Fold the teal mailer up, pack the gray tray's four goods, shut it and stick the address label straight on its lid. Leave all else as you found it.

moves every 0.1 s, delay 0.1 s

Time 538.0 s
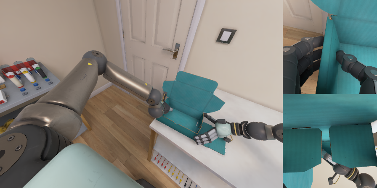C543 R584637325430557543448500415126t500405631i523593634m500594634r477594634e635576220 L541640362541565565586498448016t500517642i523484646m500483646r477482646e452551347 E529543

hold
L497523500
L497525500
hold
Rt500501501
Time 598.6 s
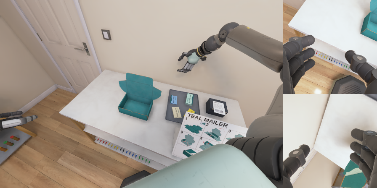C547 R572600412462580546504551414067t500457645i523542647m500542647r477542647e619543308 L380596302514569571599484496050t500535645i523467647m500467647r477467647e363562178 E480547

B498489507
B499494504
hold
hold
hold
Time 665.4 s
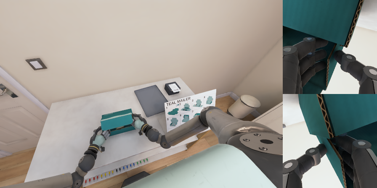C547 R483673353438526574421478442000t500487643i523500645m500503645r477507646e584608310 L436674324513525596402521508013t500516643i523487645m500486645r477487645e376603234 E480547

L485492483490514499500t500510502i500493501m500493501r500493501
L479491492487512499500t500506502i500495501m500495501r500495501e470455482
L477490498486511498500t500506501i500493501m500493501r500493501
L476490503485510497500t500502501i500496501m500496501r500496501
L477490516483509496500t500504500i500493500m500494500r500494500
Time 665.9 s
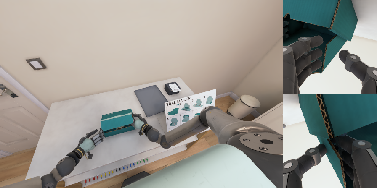C547 R483673353438526574421478442000t500487643i523500645m500503645r477507646e584608311 L427670318535542584407527525030t500525645i523478646m500478647r477478646e362581226 E480547

Rt500506498m500491495r500495498 L478489529482508494500t500501500i500498500m500498500r500498500
L479488538481507493500t500504500i500495500m500495500r500495500
L480488543480506492500t500502500i500499500m500499500r500498500
L480489544480505492500t500505500i500495500m500495500r500495500e510482545
L482489543481505492500t500502500i500499500m500499500r500499500
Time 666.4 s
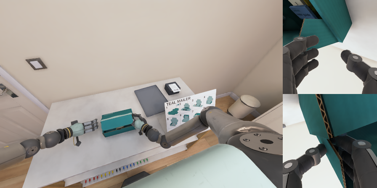C547 R483673353438526574421478442000t500487643i523499645m500503645r477507646e584608311 L416665336552561560415547525038t500529645i523473647m500473647r477473646e362568240 E480547

L488491540482505492500t500504500i500496500m500496500r500496500
L497494537483504492500t500502500i500499500m500499500r500499500
L512499530485503494500t500505500i500495500m500495500r500495500
L524504525487503495500t500502500i500498500m500498500r500499500
L531508522488502496500t500504500i500495500m500496500r500496500
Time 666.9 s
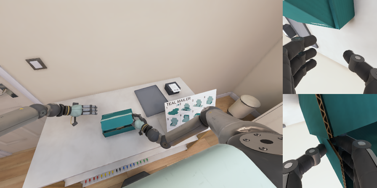C547 R483673353438526574421478442000t500487643i523499645m500503645r477507646e584608310 L415663355565568535425565513047t500533645i523469647m500469647r477469646e377569265 E480547

L531509518490501497500t500507500i500493500m500493500r500493500
L519505510495501498500t500510500i500491500m500491500r500490500
L506501502t500508500
hold
Li500498500m500498500
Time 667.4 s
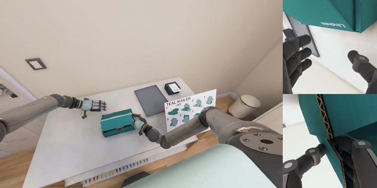C547 R483673352438526574421478442000t500487643i523499645m500503645r477507646e584608310 L425666361568568525428569507064t500542645i523460647m500460647r477459646e386572274 E480547

L503501501499500500500t500502500i500498500m500498500
L515507507496500499500t500503500i500497500m500497500r500497500
Ri500489493r500498499 L526514511495500498500t500502500i500498500m500498500r500498500
Rt500504500i500491495m500492496r500499500 L528520510496500498500t500504500i500496500m500496500r500496500
Rt500502500i500494497m500495497 L523522504499501500500t500502500i500498500m500498500r500498500
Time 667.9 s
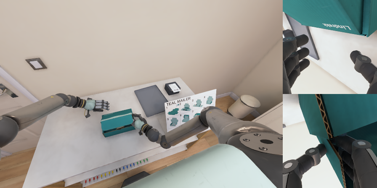C547 R483673352438526574421478442000t500487643i523499645m500503645r477507646e584608310 L433670365570568521430571504070t500544645i523457647m500457647r477457646e397578280 E480547

Rt500501500i500498499m500498499r500499500 L516516493502502501500t500503500i500497500m500497500r500497500
Rt500500499i500500499m500499500r500499500 L509507485504503501500
Rt500499500m500500499r500500499 L503501488
Ri500500499m500500499r500501500
Rt500499500i500501500m500501500
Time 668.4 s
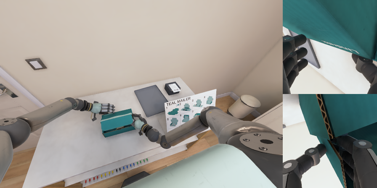C547 R483673352438526574421478442002t500485643i523501645m500504645r477507646e584608310 L439676361570568521429570508075t500547645i523454647m500454647r477454646e396580279 E480547

Rt500498500i500502500m500502500r500502500
Rm500502500
Rt500498500
Rt500499500
Rt500499500i500501500m500501500r500502500
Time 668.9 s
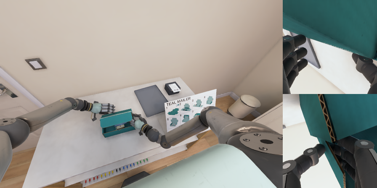C547 R483673352438526574422478442006t500483644i523503645m500507645r477509646e584608310 L439676361570568521429570508076t500547645i523454647m500454647r477454646e395580278 E480547

Rt500498500i500502500m500502500r500503500
Rr500502500
Ri500504500m500504500r500503500
R502499495500499500500t500497500i500509501m500508501r500505500
R508498480502497501500t500498501i500512502m500508502r500505501
R517497467502494501500t500498501m500507502r500504501
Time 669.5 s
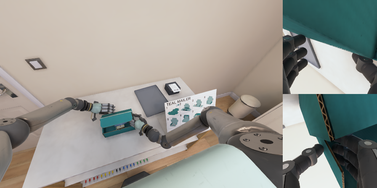C547 R484673349436525573423479440016t500480644i523511646m500514645r477515646e586608309 L439676361570568521429570508076t500547645i523453647m500454647r477454646e395580278 E480547

R526494467498492499500i500507501r500503501e527483499
R532488476492492498500t500500501i500503500
R534481486483499498500i500501500m500500499r500499500
R530475489477507500500t500504499i500497499m500497499r500497499 Li500501500
R507469485476513509500t500503500i500499500m500499500r500499500
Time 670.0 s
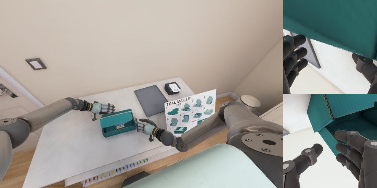C547 R500666337434541563425466443019t500479645i523517646m500516646r477516647e605592308 L439676361570568521429570508076t500547645i523453647m500454647r477454646e395580278 E480547

R485466481478518517500t500503499r500499499
R474465480479521519500t500507498i500497499m500497500r500496499e481520502
R471466480480522520500t500502500i500498500m500498500r500498500e471530502
R466470481481521520500t500501500i500499500m500499500r500500501e461541496
R461477483482519519500t500504499i500498500m500498500r500498500e456551483
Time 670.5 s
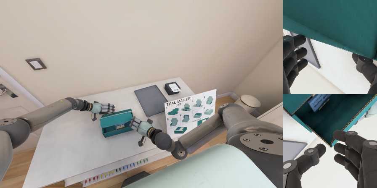C547 R487649327443545568433426493012t500484644i523514646m500514646r477514646e595604307 L439676361570568521429570508076t500547645i523453647m500454647r477454646e395580278 E480547

R454487487484516517500t500501501i500499500m500499500r500499500e452555471
R448496491486514514500t500501500e448553463
R446500494488512513500t500505498i500497499m500497499r500497499e447546458
R446500494489511513500t500501501i500498501m500498501r500498501e447538454
R446501494489511513500t500501500i500500501m500500501r500499500e444530453
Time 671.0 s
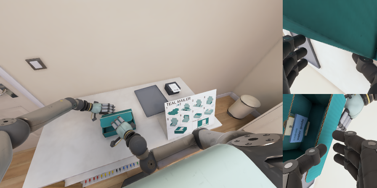C547 R460646323448549570458414529006t500488643i523512646m500512646r477512646e567630286 L439676361570568521429570508076t500547645i523453647m500454647r477454646e396580278 E480547

R452501494490510511500t500504499i500498499m500498499r500498499e448517466 Li500502500
R472500496495505507500t500498501i500499500m500499500r500499500e469506485
R491499498499501503500t500503499i500497499m500497499r500498499
Rt500498502i500500501m500500501r500501501
R502498500t500502500i500499500m500499500r500499500
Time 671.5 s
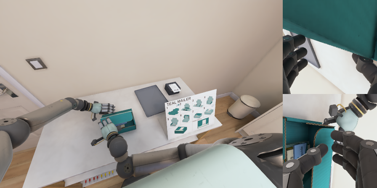C547 R447647322449550570471413541004t500488644i523510646m500510646r477510646e554635277 L439676361570568521429570508076t500547645i523453646m500454647r477454646e396580279 E480547

Rt500499501i500501501m500501501r500501501
Rm500501500
hold
R501498499
hold
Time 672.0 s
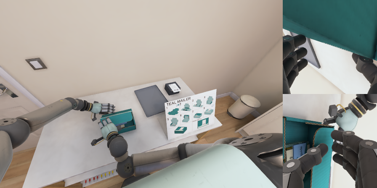C547 R447647322449550570471413541005t500488645i523511647m500511646r477511647e554635277 L439676361570568521429570508076t500547645i523454647m500454647r477454646e396580279 E480547

hold
R502500499
R505506498500499500500 L503500496501499501500
R508513497500497500500 L505500493501498501500
R507519497500497500500
R505522496 L503499497
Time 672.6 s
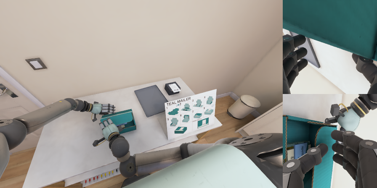C547 R448651321447550569470413540006t500488645i523511647m500511646r477511647e560635277 L440676360569568523429570507076t500547645i523453646m500454647r477454646e393580277 E480547

R503523495t500499501
R502524494t500498501e506500499
R501523497t500497501 Li500499500
R500521502
R498517508t500499500
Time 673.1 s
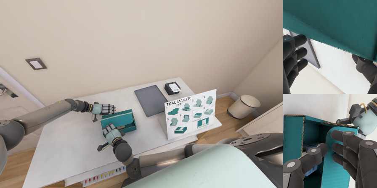C547 R449663320447550569470413539006t500487645i523511647m500511646r477512647e563635276 L440676360569568523429570507076t500547645i523454647m500454647r477454646e393579277 E480547

R497514513
R497507510
hold
R500499501
Lt500501500
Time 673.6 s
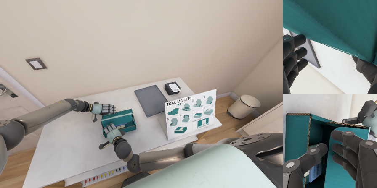C547 R448668324447550569470413539007t500487645i523511647m500511646r477511646e562635277 L440676360569568523429570507076t500547645i523454647m500454647r477454646e393579277 E480547

R501499500 L501499498501500500500
R502502498 L502500498503502501500
R502505496 L504500497505504502500
R503507495 L505501496505505502500
R503507495 L506502495505506502500
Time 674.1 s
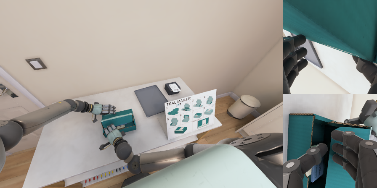C547 R449670322447550568470413540007t500487645i523511647m500511646r477510646e563635276 L441676360569568524428568514076t500548645i523453646m500454647r477454646e392579276 E480547

R503505496r500502501 L505502495506506502500
R502503496 L504502496506506502500
R502503496r500504501 L503503497505506503500
R502503496 L503504497506507503500i500503500
R502503494r500505502 L504504496508508503500i500504501
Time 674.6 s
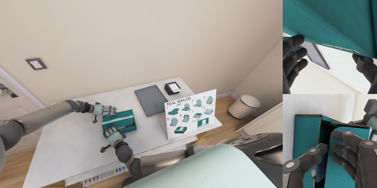C547 R450673320447550568470413540007t500487645i523511647m500511646r477509645e564635274 L442677359570568523428564529076t500548645i523451646m500454647r477454646e392579277 E480547

R504501492 L504505496509510504500
R510496489r500506503 L504505496509510505500i500505501
R517491488r500506502e513498500 L504504496509509504500
R520489487r500503501 L504505496509509504500i500508500
R519488488r500501500 L503504497510509504500i500508500
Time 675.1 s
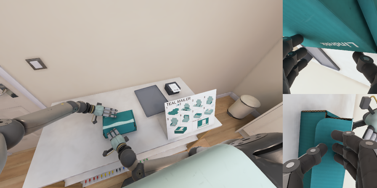C547 R456671315447550568470413540007t500487645i523511647m500511646r477514648e569635273 L444678359570568523432554549076t500548645i523450647m500454647r477454646e393579277 E480547

R520489487r500498499 L502504497509509504500i500509500
R518490488r500497499 L501504497509509504500i500509500
R511494492 L502505498510509505500i500509500
L502505499511510504500i500509500
L501504499507507503500
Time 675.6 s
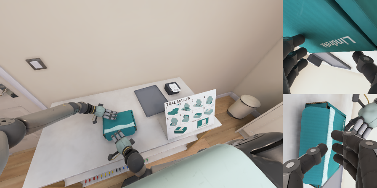C547 R463667311447550568470413539007t500487645i523511647m500511646r477512647e575634271 L445679359570567523439540568076t500548645i523452646m500454647r477454646e394579279 E480547

hold
Li500510500
R500499499 Li500511500
R499496499
R495480499 Li500512500
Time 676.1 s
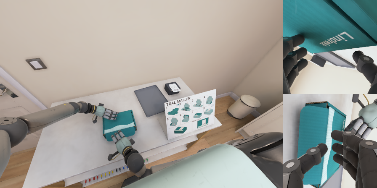C547 R462667311447550568470413539007t500487645i523511647m500511646r477512647e574634271 L445679359570568522440539570076t500548645i523451646m500454647r477454646e394579279 E480547

R490463501e482503501 L499505497501500502500
R484458508500501500500e473504505 L498503495496495500500i500512500
R478461516e467506499 L497502493490490498500i500513500
R474467523500501500500e465505495 L497500494488488497500e497498498
R475474525500501500500 L498497496488488496500i500508500
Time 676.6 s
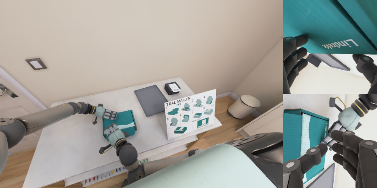C547 R453648317447550569470414540007t500487645i523511647m500511646r477511647e561637270 L445679357570568522434550556076t500548645i523460646m500454647r477454646e393578278 E480547

R485485517 L497495499488487496500i500503500
L497496499487487496500i500500501
R502498499 L498495499487487496500i500498501
L499494499487487496500i500496501
L498495501487487496500i500494500
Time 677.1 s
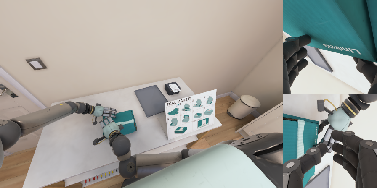C547 R449644321448550569470413540007t500487645i523511647m500511646r477511647e556637271 L443677357570568522428565525077t500548645i523460647m500454647r477454646e391578276 E480547

L497496503488488496500i500494499
L499498502492493497500i500495499
hold
hold
L501498499t500499500
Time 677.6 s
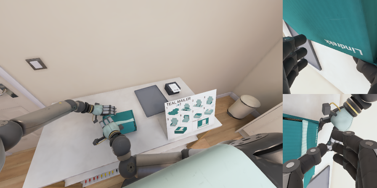C547 R449644321448550569470413540007t500487645i523511647m500511646r477511647e556637271 L442677358570568522429570508077t500548645i523454647m500454647r477454646e392579276 E480547

hold
hold
R501500499
hold
hold
hold
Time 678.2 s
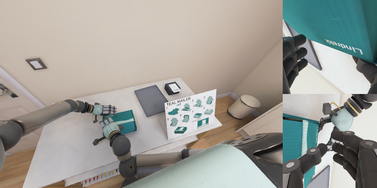C547 R449644321448550569470413540007t500487645i523511647m500511646r477511647e556637271 L442676358570568522429570508076t500548645i523454646m500454647r477454646e392579276 E480547

R504514491
R506529483
R508535479
R507534481500499500500e516500494
R505530488e512499499
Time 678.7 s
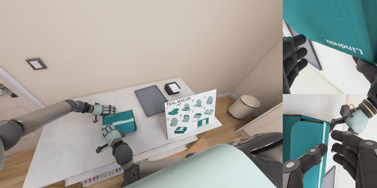C547 R452658314448550569470413540007t500487645i523511647m500511646r477511647e563637267 L442676358570568522429570508076t500548645i523454646m500454647r477454646e392579276 E480547

R502526496e508499501
R500522501e504499503
R499517506
R497508511
R497500514
